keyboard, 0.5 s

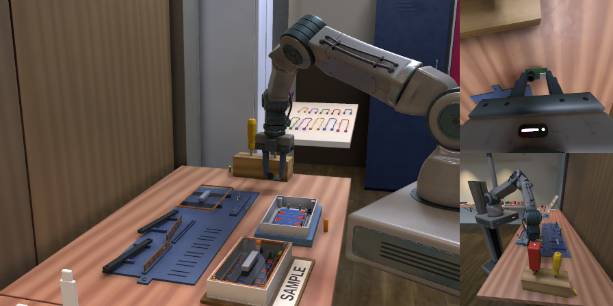R 134 419 1451, 0 100 1, 91 1 -41, 40. Base. Camera 470, 0 24 97, 100 0 0

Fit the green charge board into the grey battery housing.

> d15 r19 s106 q5 x10
